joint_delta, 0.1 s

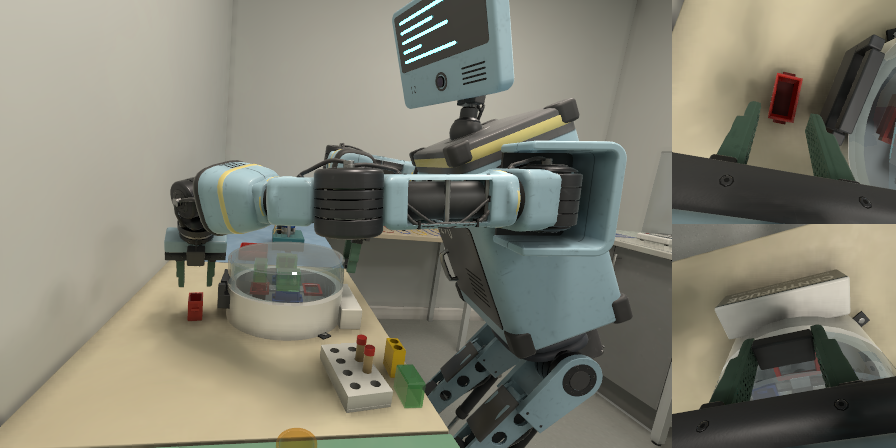R joints 123 14 -97 122 -93 83 -82, 351 -3 130, 8 1 -100, -16 99 0, 50. L joints 112 20 -92 56 103 -65 -38, 680 105 93, 13 -38 -92, -94 -33 0, 44. Torso joints 396. Base. Camera 415 819 366, -3 -99 -17, -99 1 10

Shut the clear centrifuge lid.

R500500503499506500498494 L501500490502505510503500 B500500500
